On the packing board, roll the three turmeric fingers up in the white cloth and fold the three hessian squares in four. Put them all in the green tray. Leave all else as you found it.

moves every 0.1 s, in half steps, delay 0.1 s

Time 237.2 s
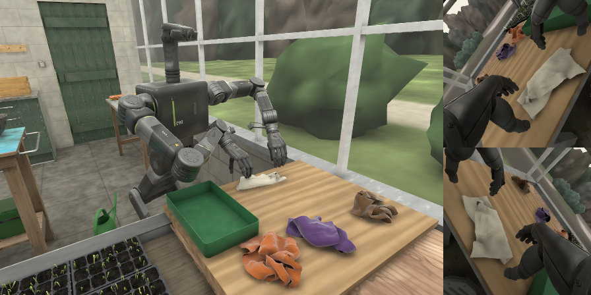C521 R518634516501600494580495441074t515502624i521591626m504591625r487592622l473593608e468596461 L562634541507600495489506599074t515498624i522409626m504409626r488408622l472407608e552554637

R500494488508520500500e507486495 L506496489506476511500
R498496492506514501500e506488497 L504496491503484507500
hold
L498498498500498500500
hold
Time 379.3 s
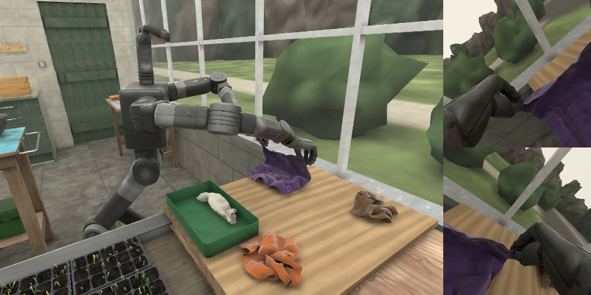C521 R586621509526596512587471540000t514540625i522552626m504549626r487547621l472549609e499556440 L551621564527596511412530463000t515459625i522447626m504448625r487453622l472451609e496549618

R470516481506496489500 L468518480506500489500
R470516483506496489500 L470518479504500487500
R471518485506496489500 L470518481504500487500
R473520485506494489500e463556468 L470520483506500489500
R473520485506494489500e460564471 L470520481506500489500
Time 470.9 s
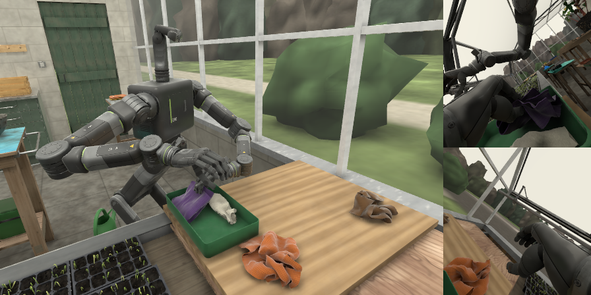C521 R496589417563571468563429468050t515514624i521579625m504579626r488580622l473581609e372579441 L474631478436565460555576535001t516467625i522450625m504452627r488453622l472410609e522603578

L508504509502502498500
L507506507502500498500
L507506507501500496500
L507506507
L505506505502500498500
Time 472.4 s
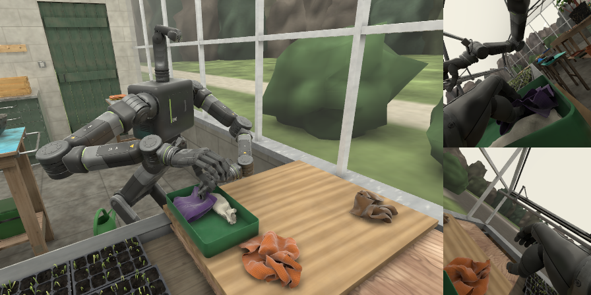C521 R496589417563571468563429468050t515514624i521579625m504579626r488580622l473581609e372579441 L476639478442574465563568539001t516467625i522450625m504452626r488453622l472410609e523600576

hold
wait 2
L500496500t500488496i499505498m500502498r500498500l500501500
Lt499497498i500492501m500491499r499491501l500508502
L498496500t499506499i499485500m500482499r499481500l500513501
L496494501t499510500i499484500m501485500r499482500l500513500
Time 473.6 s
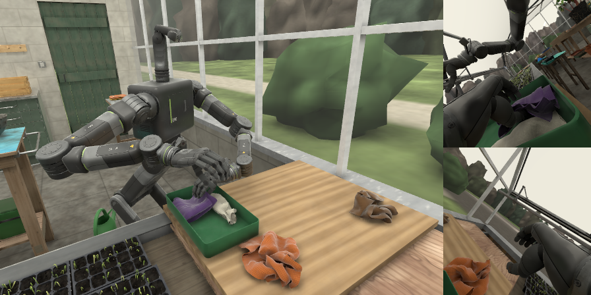C521 R496589417563571468563429468050t515514624i521579625m504579626r488580622l473581609e372579441 L475638477443574465563567539030t515476625i521430626m504431625r487431622l473428609e523600575

L498496500
L496496501
L496494501
L498496500
hold
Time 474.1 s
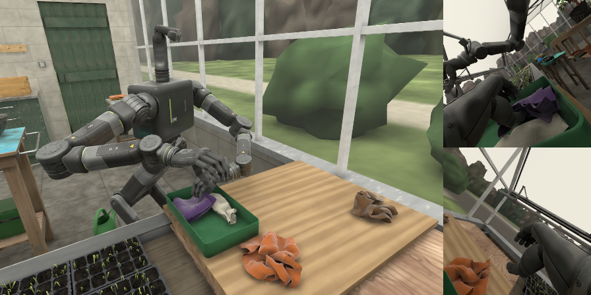C521 R496589417563571468563429468050t515514624i521579625m504579626r488580622l473581609e372579441 L474637477443574465563567539031t515476625i521430626m504431625r488430622l473428609e523600575

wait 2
L503496504
L507494507
L510494508
L510494508
L509494506
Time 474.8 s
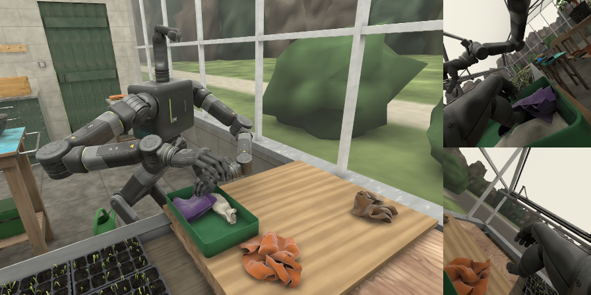C521 R496589417563571468563429468050t515514624i521579625m504579626r488580622l473581609e372579441 L476636478443574465563567539031t515476625i521430626m504431625r488430622l473428609e524599576

L509494506
L509494506
L510492508
L508494509
L509494506
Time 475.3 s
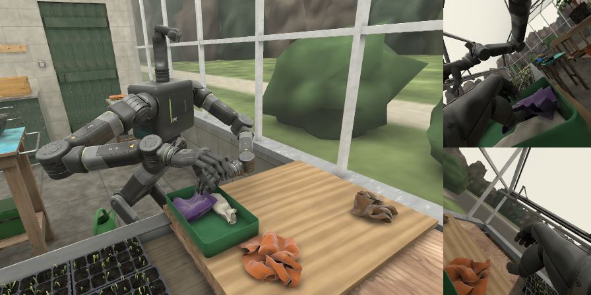C521 R496589417563571468563429468050t515514624i521579625m504579626r488580622l473581609e372579441 L478635480443574465563567539031t515476625i521430626m504431625r488430622l473428609e525598578

L509494506
L510494508
L510494508
L509494506
L509494506
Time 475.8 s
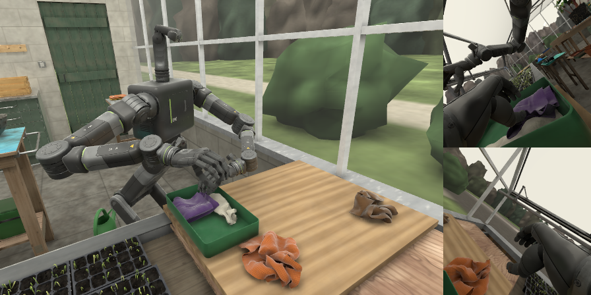C521 R496589417563571468563429468050t515514624i521579625m504579626r488580622l473581609e372579441 L481634481443574465563567539031t515476625i521430626m504431625r488430622l473428609e527597579

L509494506
L510492508
L510492508
L507494507
L507494507
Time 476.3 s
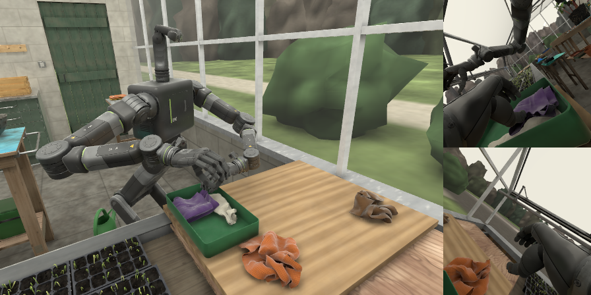C521 R496589417563571468563429468050t515514624i521579625m504579626r488580622l473581609e372579441 L483633483443574465563567539031t515476625i521430626m504431625r488430622l473428609e528597581

L507492507
L509492506
L509492506
L507492507
L507490507
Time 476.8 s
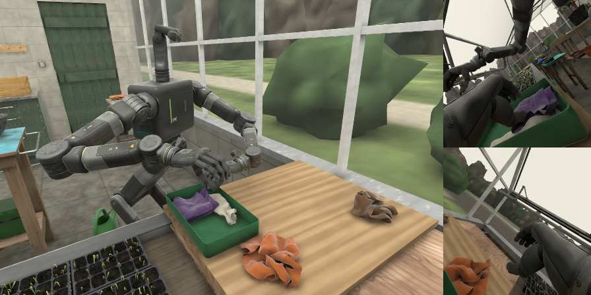C521 R496589417563571468563429468050t515514624i521579625m504579626r488580622l473581609e372579441 L486631484443574465563567539031t515476625i521430626m504431625r488430622l473428609e529596582

L507490507
L507490507
L507490507
L507490507
L507492507
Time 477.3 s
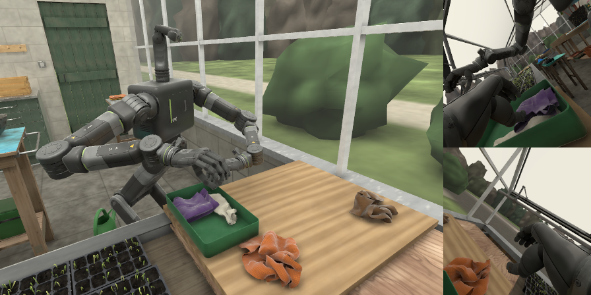C521 R496589417563571468563429468050t515514624i521579625m504579626r488580622l473581609e372579441 L488629485443574465563567539031t515476625i521430626m504431625r488430622l473428609e530594584

L507492507
L507492507
L507492505
L503494504
hold
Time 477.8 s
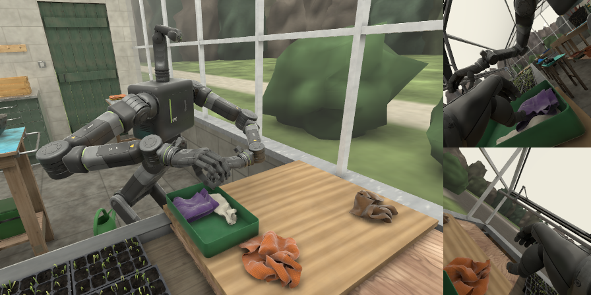C521 R496589417563571468563429468050t515514624i521579625m504579626r488580622l473581609e372579441 L489627486443574465563567539031t515476625i521430626m504431625r488430622l473428609e531593585

L500498502
hold
L502494502500500498500t500502500i500498500m500497500r500497500l500497500
L507482497499498494500t500507500i500493500m500492500r500492500l500493500
L518466488500496490500l500493500
L531450480501492484500
L537444472500488480500
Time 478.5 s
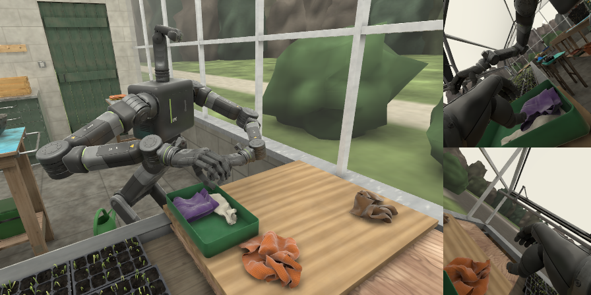C521 R496589417563571468563429468050t515514624i521579625m504579626r488580622l473581609e372579441 L492622484448577464566563540043t514482625i521424626m504424625r487423622l473422609e534587584

L541454461497486476500
L540472454497488472500
L541486447495488473500
L542494445493486473500
L542498445494484471500
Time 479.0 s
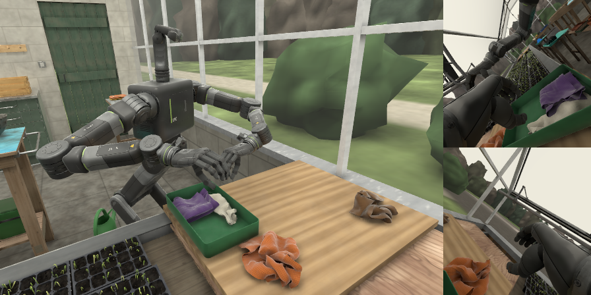C521 R496589417563571468563429468050t515514624i521579625m504579626r488580622l473581609e372579441 L504615471472586457574548547045t514483625i521423626m504423625r487422622l473421609e535575577

L542498443494484471500
L542496443493486473500
L542498443494486471500
L542498443494486471500
L542498443492486471500
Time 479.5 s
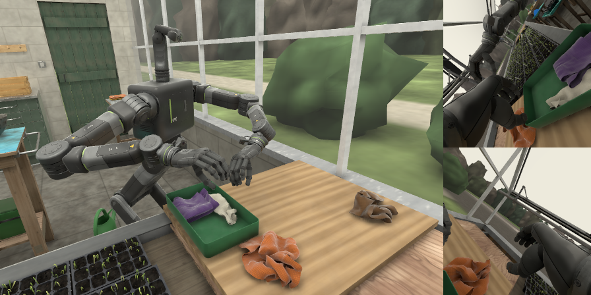C521 R496589417563571468563429468050t515514624i521579625m504579626r488580622l473581609e372579441 L517615455502587451578529556045t514483625i521423626m504423625r487422622l473421609e530568565

L540498443493486473500
L538498446495486473500
L529498460496490478500
L520498476497494486500
L510498490
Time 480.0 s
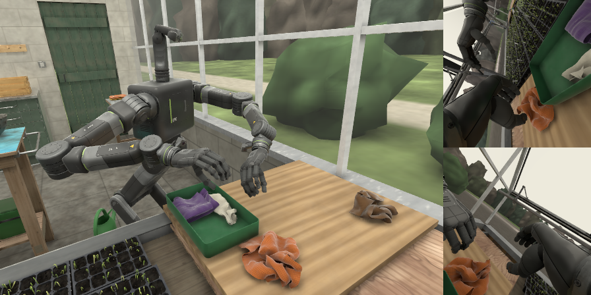C521 R496589417563571468563429468050t515514624i521579625m504579626r488580622l473581609e372579441 L528615441526582449576515563045t514483625i521423626m504423625r487422622l473421609e522565554

L502496500498498498500
hold
L499498504
hold
L501498504 B500500499
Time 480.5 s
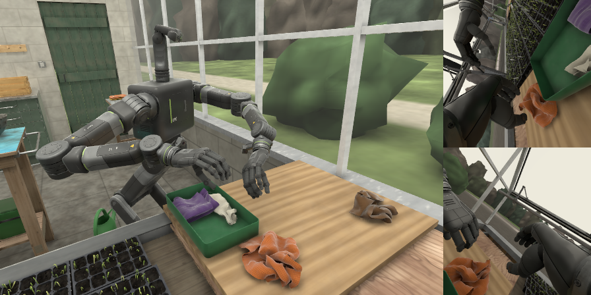C521 R496589417563571468563429468050t515514624i521579625m504579626r488580622l473581609e372579441 L529615440529581449576514564045t514483625i521423626m504423625r487422622l473421609e522565554

L502498508 B501500498
L504498509500498500500 B502500496
L506498511 B502500494
L507498515500498500500 B502500493
L508496519500496500500 B503499492
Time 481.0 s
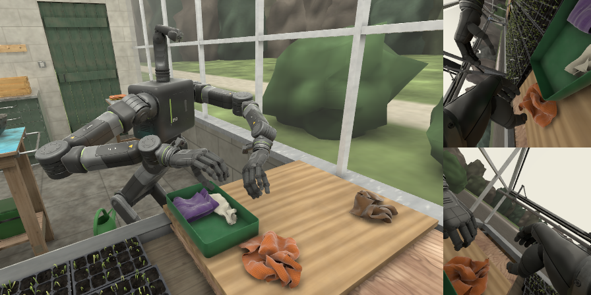C521 R494589416562571467563429467050t515514624i521579625m504579626r488580622l473581609e371579442 L529615440528581449576514564045t514483625i521423626m504423625r487422622l473421609e525565554

L510496520500496500500 B504499490
L512498520500496500500 B504500489
L512498522500494500500 B504500487
L514498528500494500500 B505499486
L514496530500494500500 B506499485
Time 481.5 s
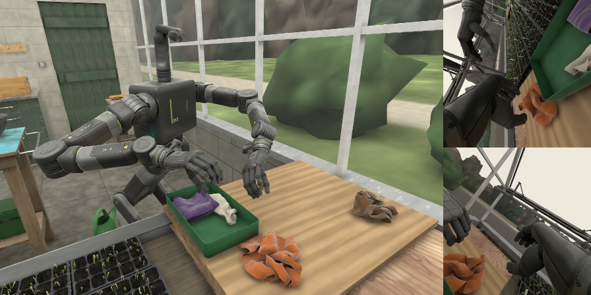C521 R490589412561571464561429464050t515514624i521579625m504579626r488580622l473581609e367579444 L529615440529581449576514564045t514483625i521423626m504423625r487422622l473421609e532561555

L518498529500494500500 B506500484
L518498531500494500500 B506500483
L519498535500492500500 B507499481
L519498537500492500500 B507499480
L519498537500492500500 B507499479
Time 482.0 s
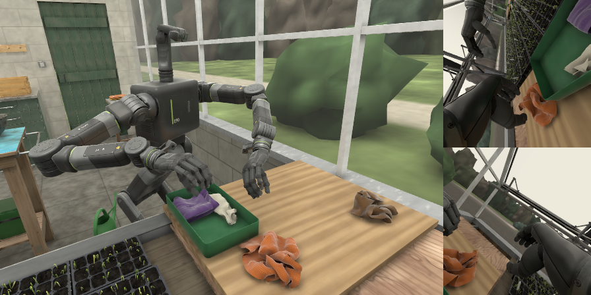C521 R482589406558571460558429460050t515514624i521579625m504579626r488580622l473581609e362579446 L529615440529581449576514564045t514483625i521423626m504423625r487422622l473421609e540556553

L522498539500492500500 B508499479
L522496541500492500500 B508499478
L524498540500490500500 B508499477
L524498540500490500500 B508499477
L523498542500490500500 B509499477
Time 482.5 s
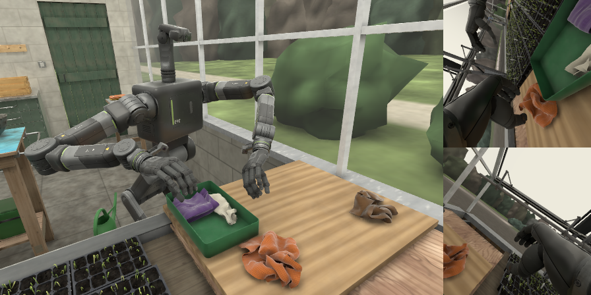C521 R473589400555571456555429455050t515514624i521579625m504579626r488580622l473581609e357579450 L529614440529581448576514564045t514483625i521423626m504423625r487422622l473421609e548546549

L525498544502490500500 B509499476
L525498544502492500500 B509499476
L525498544500492500500 B509499476
L525498544500490500500 B509499476
L525498544500490500500 B509499475
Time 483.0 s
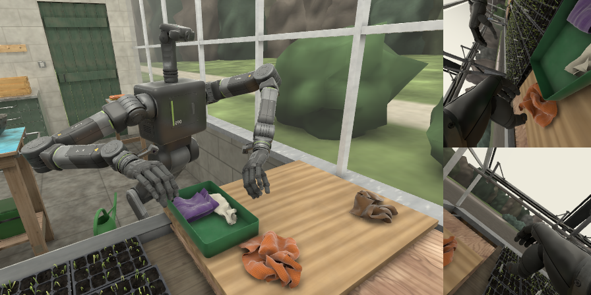C521 R462589394550571451551429450050t515514624i521579625m504579626r488580622l473581609e351579455 L529615440529581448576514564045t514483625i521423626m504423625r487422622l473421609e551533541

L525498542500490500500e487454509 B508499476
L525498542500490500500e485454509 B508499476
L523498542500490500500e488460511 B508499477
L525500542502490500500e490466512 B509499477
L526498540500492500500e499476516 B508499477
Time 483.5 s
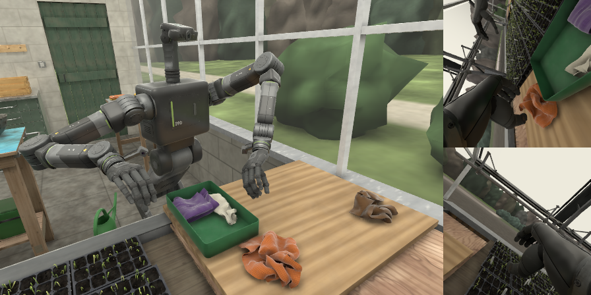C521 R450589390546571446546429446050t515514624i521579625m504579626r488580622l473581609e345579460 L529615440529581449576514564045t514483625i521423626m504423625r487422622l473421609e550522531

L524498538500492500500e513488524 B508500478
L522498539500492500500e520494529 B508500479
L521498537500492500500e520494529 B508499480
L521500535502492500500e519498527 B507499481
L518498531500492500500e519498527 B506499482
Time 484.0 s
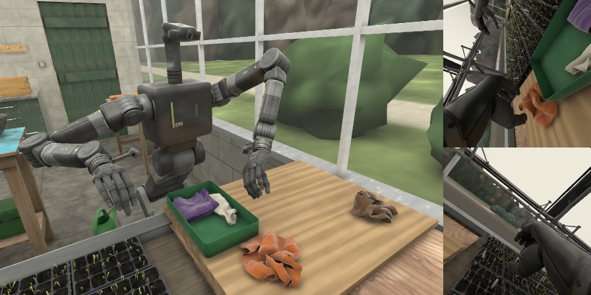C521 R440589387541571443541429443050t515514624i521579625m504579626r488580622l473581609e341579465 L529615440529581449576514564045t514483625i521423626m504423625r487422622l473421609e556520527

L516498531500492500500e519498527 B506499482
L516498529500494500500e519502525 B506499484
L516498528500494500500e519504523 B505500485
L517498525500494500500 B505500486
L514498522500496500500 B505499487
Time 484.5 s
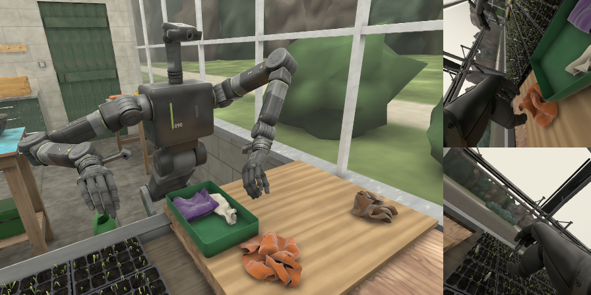C521 R432589385538571440538429440050t515514624i521579625m504579626r488580622l473581609e338579470 L529614440529581448576514564045t514483625i521423626m504423625r487422622l473421609e562521525

L512500520500496500500e514504518 B504499489
L509498517500496500500e514504518 B503500491
L509498517e511502514 B503500492
L511496514500498500500e509498513 B503500493
L508500511e505502507 B502500495
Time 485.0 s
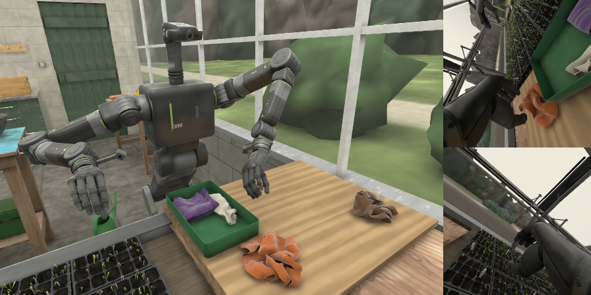C521 R427589384536571439536429439050t515514624i521579625m504579626r488580622l473581609e336579472 L529614440528581448576514563045t514483625i521423626m504423625r487422622l473421609e566521523

L503500506500498500500e502504502 B501500496
L501498504
L501498504
hold
hold
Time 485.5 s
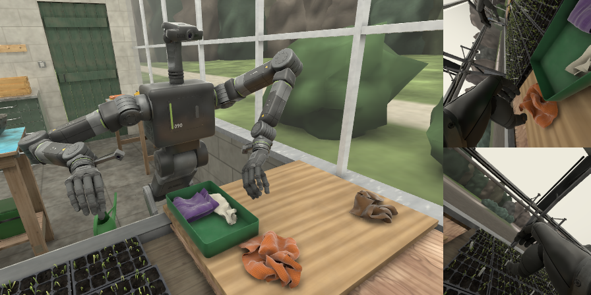C521 R426589384535571439535429438050t515514624i521579625m504579626r488580622l473581609e336579473 L529615440529581448576514564045t514483625i521423626m504423625r487422622l473421609e566522523

hold
L505502485
L508506468502500498500e497514482
L512510449503502495500
L516512434505502495500
L516514428505502495500
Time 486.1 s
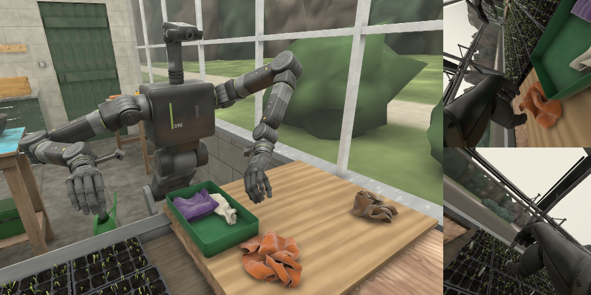C521 R426589384535571439535429438050t515514624i521579625m504579626r488580622l473581609e336579473 L531616431530581450577511563045t514483625i521423626m504423625r487422622l473421609e564525516

L516514428503502495500
L516514428503502495500
L517512429505500493500
L516512428505500493500
L515512432503502495500
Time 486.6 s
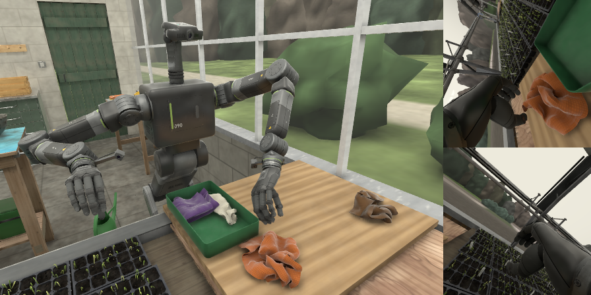C521 R427589384535571439535429438050t515514624i521579625m504579626r488580622l473581609e336579473 L536621411534582454578503563045t514483625i521423626m504423625r487422622l473421609e555532503

L512510449502502498500
L510506467502500498500
L506500487500500498500
L504498497
hold
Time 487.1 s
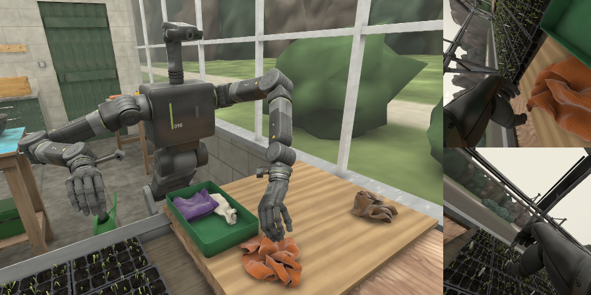C521 R427589384535571439535429438050t515514624i521579625m504579626r488580622l473581609e336579473 L538623400535582455579500562045t514483625i521423626m504423625r487422622l473421609e551538498

L500498502
hold
R500498502
L502500502
L504508499
L505518495
L506524491
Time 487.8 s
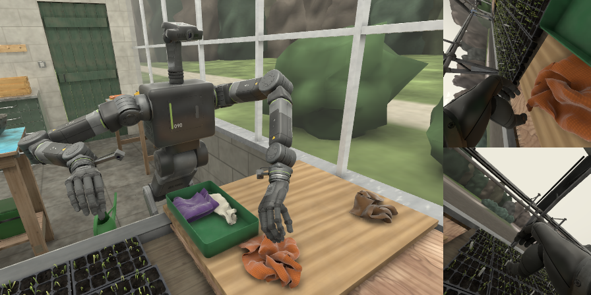C521 R426589384535571439535429438050t515514624i521579625m504579626r488580622l473581609e336579473 L539625400535582455579500562045t514483625i521423626m504423625r487422622l473421609e551540498

L508528488
L508530488
L508532488
L508530488
L506524491
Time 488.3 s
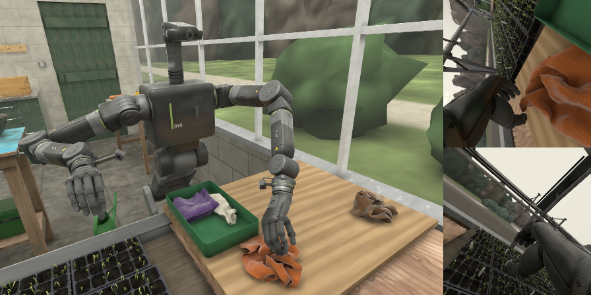C521 R426589384535571439535429438050t515514624i521579625m504579626r488580622l473581609e336579473 L540633396535582455579500562045t514483625i521423626m504423625r487422622l473421609e550551495

L505518493
L504508497
hold
hold
L500498502
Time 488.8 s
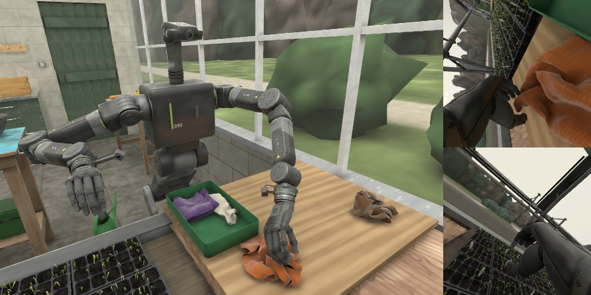C521 R426589384535571439535429438050t515514624i521579625m504579626r488580622l473581609e336579473 L541637394535582455579500562045t514483625i521423626m504423625r487422622l473421609e549555495

hold
Lt501493500i500506500m500505500r500505500l500506500
hold
Lt500494500i500506500m500505500r500506500l500506500
Lt500495500i500507500m500505500r500506500l500505500
Lt500496500i500507500m500505500r500506500l500505500
Lt500495500i500507500m500505500r500506500l500505500
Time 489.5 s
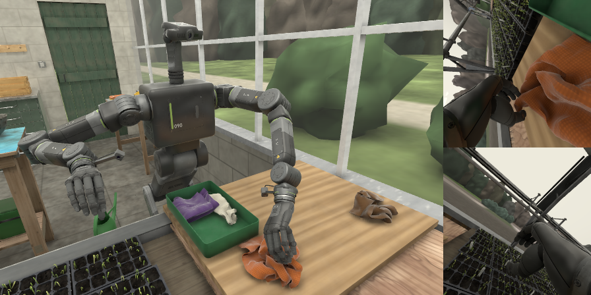C521 R426589384535571439535429438050t515514624i521579625m504579626r488580622l473581609e336579473 L541637394535582455579500562028t515475625i521433626m504430625r487431622l473429609e549555495

Lt500495500i500507500m500505500r500506500l500505500
Lt500495500i500507500m500505500r500506500l500504500
Lt500495500i500507500m500506500r500506500l500505500
Lt500495500i500507500m500506500r500506500l500504500
Lt500495500i500507499m500506500r500506500l500504500
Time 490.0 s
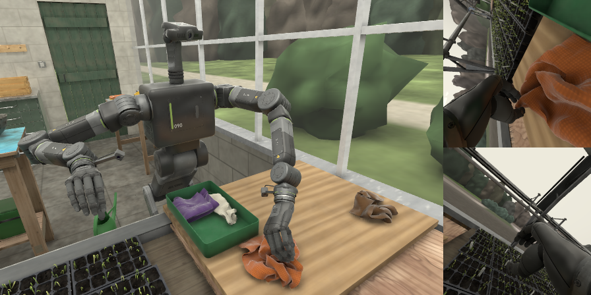C521 R426589384535571439535429438050t515514624i521579625m504579626r488580622l473581609e336579473 L541637394535582455579500562011t515467625i521443626m504439626r487440622l472437609e549555495

Lt500494500i500508499m500506500r500506500l500504500
Lt500494499i500507498m500506499r500506500l500504500
Lt500493500m500506500r500506499l500504500
Lm500505500r500506499l500505500
Lt500498499i499501500m500505500l500505500
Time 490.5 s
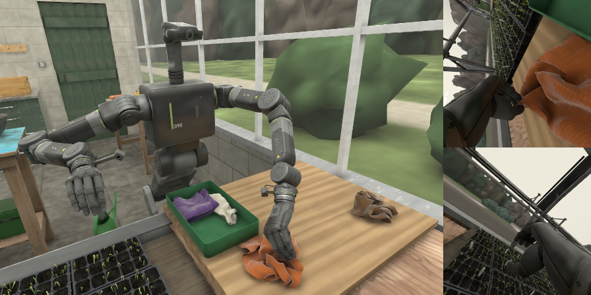C521 R426589384535571439535429438050t515514624i521579625m504579626r488580622l473581609e336579473 L541637394535582455579500562000t515463626i522449626m504448626r487450622l472443609e549555495

Lt501493498i499503499m500501499l500507500
Lt501488497i499506498m500502499
Lt502484495i499508497m500502498l501503500
hold
hold
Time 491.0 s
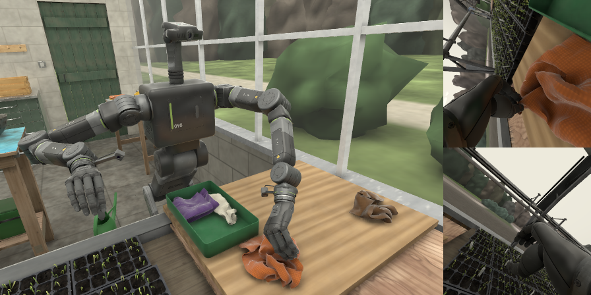C521 R426589384535571439535429438050t515514624i521579625m504579626r488580622l473581609e336579473 L541637394535582455579500562000t514461625i521448626m503450625r487453621l473451609e549555495

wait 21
L503486504
L505474505
L507460505
L507452507
L510446510
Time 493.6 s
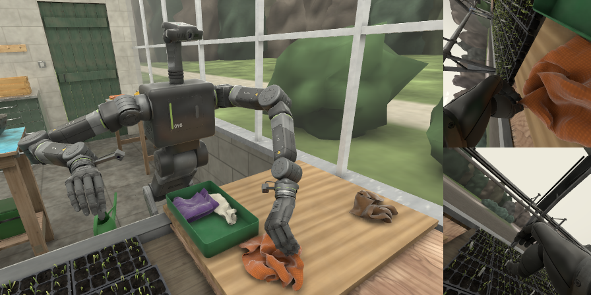C521 R426589384535571439535429438050t515514624i521579625m504579626r488580622l473581609e336579473 L542631395535582455579500562000t514461625i521448626m503450625r487453621l473451609e550548496

L513448516500498500500
L516450519496494503500
L519452523495490507500
L521456526494490509500
L522456528493490507500
